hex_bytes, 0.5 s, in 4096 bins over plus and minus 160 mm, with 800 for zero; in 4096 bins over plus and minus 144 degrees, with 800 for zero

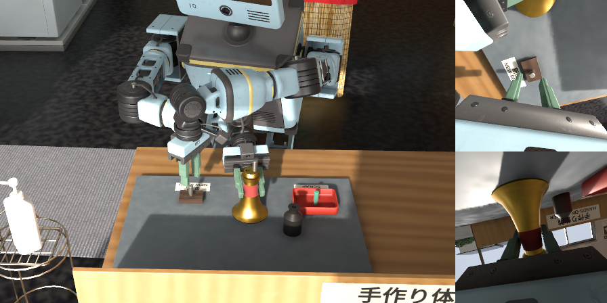R 58 845 1130, 11 34 -93, 99 0 12, 40. L -91 848 1196, 0 100 0, -54 0 -84, 35. Base. Camera 933, 0 54 84, 100 0 0

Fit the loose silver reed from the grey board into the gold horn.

800800800800800800C367FC81F985800800800C7E800800800
